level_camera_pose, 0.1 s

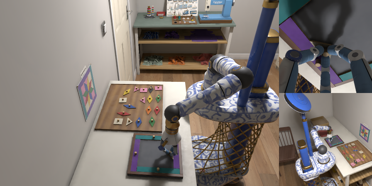R 112 884 714, -1 100 0, -39 0 92, 10, tips 0 -12 146, 11 6 146, -12 7 146. Base. Camera 1717, -3 59 81, 100 5 0
R528721428499600500461500592010t500500500i500500500m500500500 B500500500

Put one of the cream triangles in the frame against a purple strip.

R528721428499600500461500592015t500497500i503502500m498501500
